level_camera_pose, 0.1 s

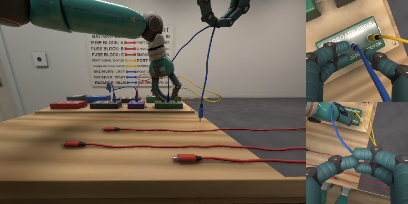R 146 -122 279, -14 91 40, 96 3 27, 0, tips 0 -7 129, 12 3 130, -12 3 131. L 60 68 401, 28 93 25, 87 -14 -47, 22, tips 0 20 145, 12 -19 146, -12 -19 146. Base. Head 0 13. Camera 126, 0 22 98, 100 0 0
R536469320486591540596503527000t500500500i500500500m500500500 L515517350528593525587486453022t500500500i500500500m500500500 B500500500 E500500

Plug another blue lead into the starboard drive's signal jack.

Rt500505498i500497498m500497498 L514515348528593525587486453022
